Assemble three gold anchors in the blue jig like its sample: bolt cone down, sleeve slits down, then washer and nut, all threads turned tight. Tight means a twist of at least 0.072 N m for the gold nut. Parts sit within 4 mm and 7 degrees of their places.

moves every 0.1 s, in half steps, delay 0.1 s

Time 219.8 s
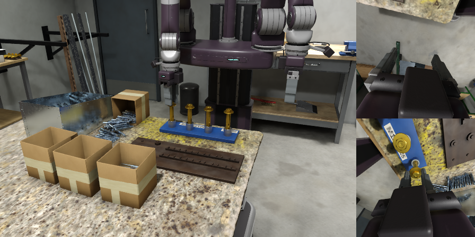C524 R490600516500600500455500411029e493474537 L583576466500600500537500593094e586465510

R499498503501388502500
R499498503501384502500
R501500502500412500484
R499500503498458501500
R499498503
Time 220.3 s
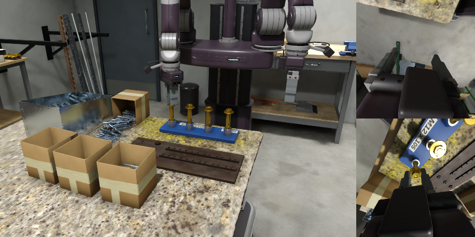C524 R490600516500600501551500414025e493474536 L583576466500600500537500593094e586465510

hold
R499498503500526500500
R499498503499572498492
R501498502499604498500
R501498502499614498500
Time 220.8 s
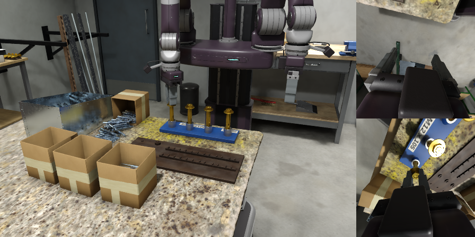C524 R490600516500600500533500405018e493474537 L583576466500600500537500593094e586465510

R501498502499614498500
R501498502499614498500
R501498502499614498500
R500498500499614498500
R500498500499614498500e500502504
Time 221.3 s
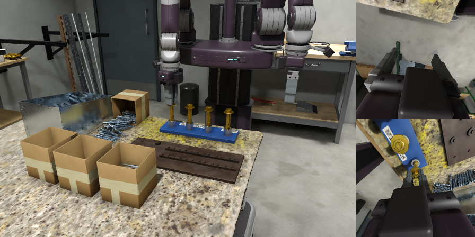C524 R490600516500600500431500427018e493474537 L583576466500600500537500593094e586465510

R501498502499616498500
R499498503499614498500
R501498502499612498500
R501498502499614498500
R501498502499612498500
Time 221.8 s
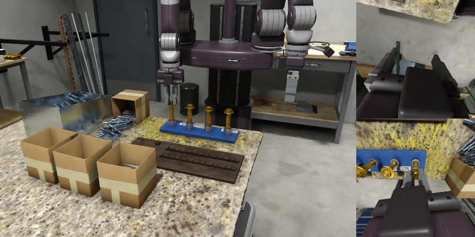C524 R490600516500600500404500528018e493475537 L583576466500600500537500593094e586465511

R501498502499612498500
R501498502499614498500
R501498502499614498500
R501498502499614498500
R501498502499612498500
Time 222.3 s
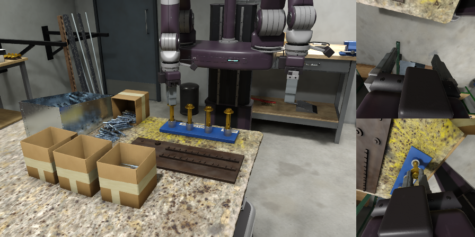C524 R490600516500600500481500598018e493475537 L583576466500600500537500593094e586465511

R501498502500614500500
R501498502500614500500
R501498502497614499500
R499498503497614499500
R499498503499614498500
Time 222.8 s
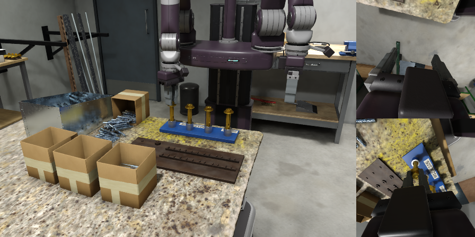C524 R490600516500600500578500563018e493475536 L583576466500600500537500593094e586465511

R501498502500588500511
R501498502500540500500
hold
hold
R499498503500474500500
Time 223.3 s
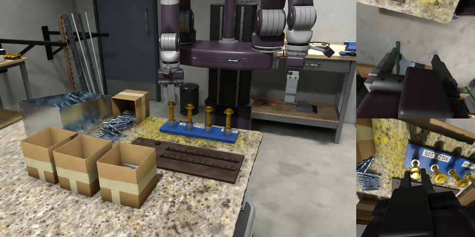C524 R490600516500600500600500506029e493475536 L583576466500600500537500593094e586465511

R499498503499428503500
R499500503499396503500
R501500504500386500500
R501498502500386500500
R499498503501386502500
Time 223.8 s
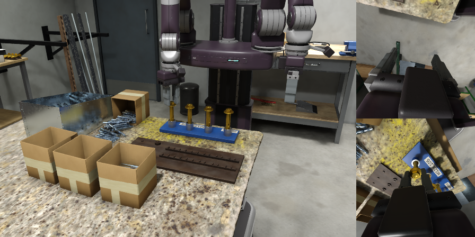C524 R490600516500600500573500568029e493475536 L583576466500600500537500593094e586465511

R499498503501386502500
R501498502500386500500
R501500502500386500500
R499500503501386502500
R499498503501386502500
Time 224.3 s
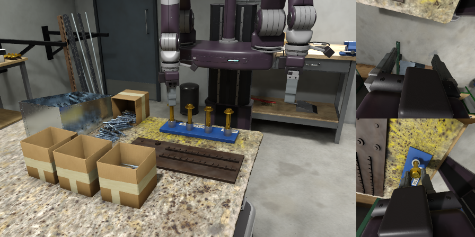C524 R490600516500600500474500596029e493475536 L583576466500600500537500593094e586465511

R499498503500386500500
R500498504500388500500
R499498503501386502500
R501500502501386502500
R501500502501386502500
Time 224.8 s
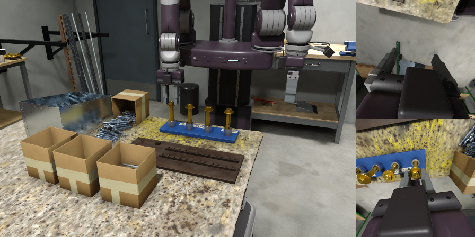C524 R490600516500600500402500522029e493474537 L583576466500600500537500593094e586465511

R501498502500386500500
R499498503500386500500
R499498503499386503500
R499498503499386503500
R499500503500388500500
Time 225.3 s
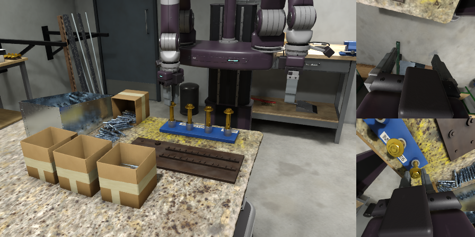C524 R490600516500600500437500423029e493475536 L583576466500600500537500593094e586465511

R499500503500388500500
R501498502501386502500
R501498502499386503500
R499498503498412501500
R499498503500460500500
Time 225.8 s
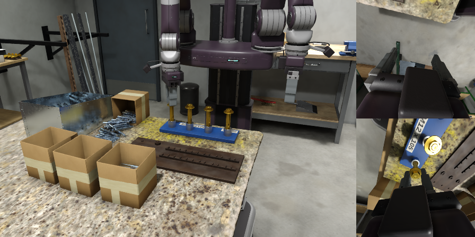C524 R490600516500600500540500408029e493475536 L583576466500600500537500593094e586465511

hold
hold
R501500502500502500484
hold
hold
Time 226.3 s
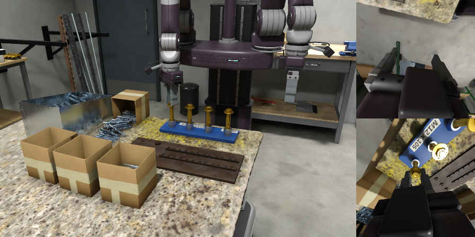C524 R490600516500600500555500416019e493475536 L583576466500600500537500593094e586465511

R499498503
R499498503500508500492
R499498503500548500500
R499498503499590498500
R499498503499608498500
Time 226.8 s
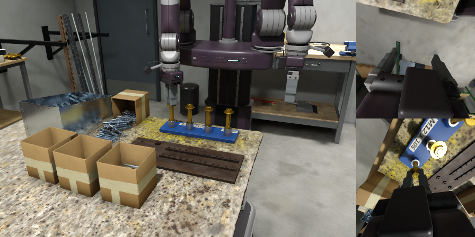C524 R490600516500600500540500409018e493475536 L583576466500600500537500593094e586465511

R501498502500614500500
R501498502500614500500
R501498502499614498500
R501498502499612498500
R501498502499614498500
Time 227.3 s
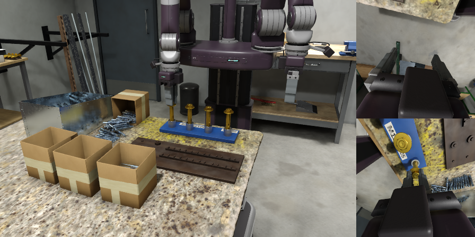C524 R490600516500600500439500421018e493475536 L583576466500600500537500593094e586465511

R501498502499614498500
R501498502499612498500
R501498502499614498500
R501498502499614498500e501502508 Le499500498
R501498502499614498500
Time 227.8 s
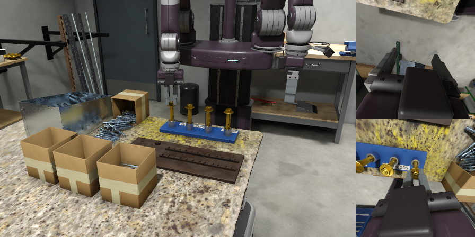C524 R490600516500600500401500517018e493475536 L583576466500600500537500593094e586465511

R501498502497614499500
R501498502497612499500
R501498502499612498500
R500498500499614498500
R500498500499616498500
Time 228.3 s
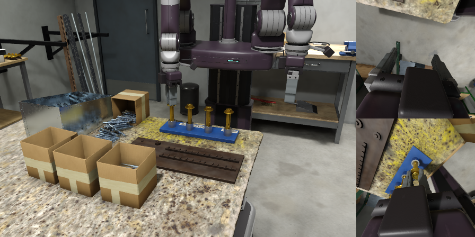C524 R490600516500600500469500595018e493475537 L583576466500600500537500593094e586465511

R501498502498614501500
R501498502498614501500
R501498502497614499500
R499498503499614498500
R499498503499612498500
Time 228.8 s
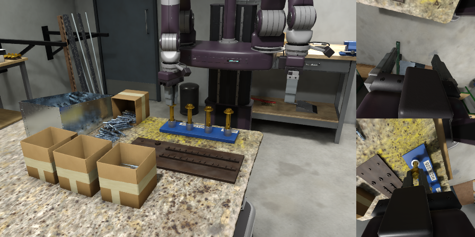C524 R490600516500600500571500571018e493475537 L583576466500600500537500593094e586465511

R501498502500606500500
R501498502500566500500
R501498502500524500500
hold
hold
